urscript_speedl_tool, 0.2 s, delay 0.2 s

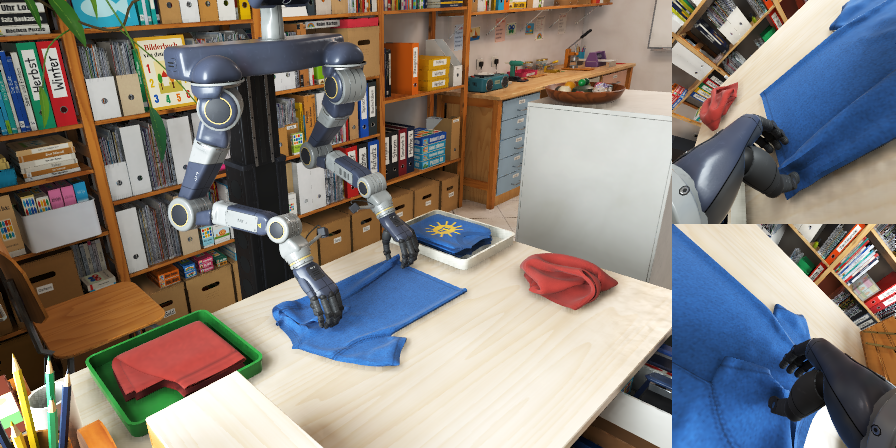R -60 687 1077, -1 100 1, 70 1 -71, 45, tips 15 17 124, 21 77 125, 4 77 125, -12 77 122, -28 79 109. L 146 693 1367, 0 100 -1, -66 0 76, 45, tips 15 -17 124, 21 -77 125, 4 -77 125, -13 -78 121, -27 -79 110. Base. Camera 717, -2 38 92, 100 5 0

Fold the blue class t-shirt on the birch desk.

speedl(in_tool([-0.002, 0.018, -0.002, 0.00, -0.01, 0.02]), a=5) # right
rq_move(135) # right
set_thumb([0.000, 0.000, 0.000]) # right
set_index([0.000, 0.000, 0.000]) # right
set_middle([0.000, 0.000, 0.000]) # right
set_ring([0.000, 0.000, 0.000]) # right
set_little([0.000, 0.000, 0.000]) # right
speedl(in_tool([0.001, -0.018, -0.004, 0.00, 0.00, 0.00]), a=5) # left
rq_move(136) # left
set_thumb([0.000, 0.000, 0.000]) # left
set_index([0.000, 0.000, 0.000]) # left
set_middle([0.000, 0.000, 0.000]) # left
set_ring([0.000, 0.000, 0.000]) # left
set_little([0.000, 0.000, 0.000]) # left
set_base([0.000, 0.000, 0.00])
